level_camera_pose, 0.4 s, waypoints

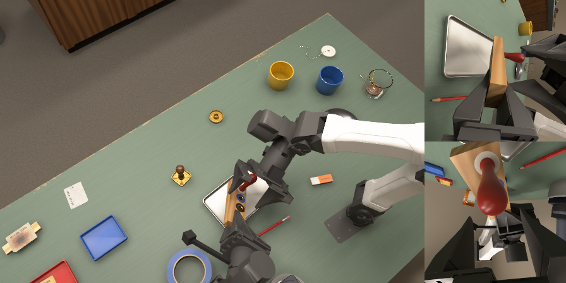R 95 848 281, -50 53 -68, 86 37 -35, 75. L 70 870 239, 22 48 85, 51 -80 32, 18. Camera 982, 2 89 45, 100 -2 0
R524712320450553432586537465075 L517717310522548585551420532018

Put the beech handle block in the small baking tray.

R523717320450551430586540468075 L517717310522548585551420532008
